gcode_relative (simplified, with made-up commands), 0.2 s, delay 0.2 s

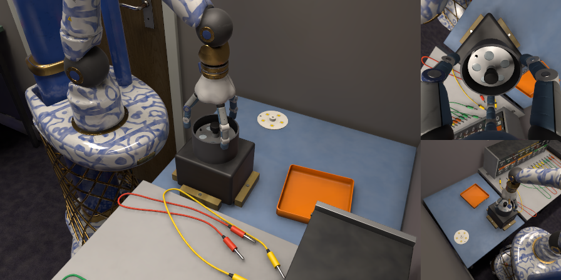R 386 154 948, 0 0 -100, 79 61 0, 117, tips 0 -69 149, 56 33 149, -56 33 149. Base. Camera 921 -311 1516, -58 49 -65, 65 76 -1

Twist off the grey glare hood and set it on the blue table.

G91 G1 X0.4 Y0.3 Z-3.6 A0.0 B0.0 C0.0 S135.2
M100 (index) -0.1 0.1 -0.3
M100 (middle) 0.7 0.4 -0.3
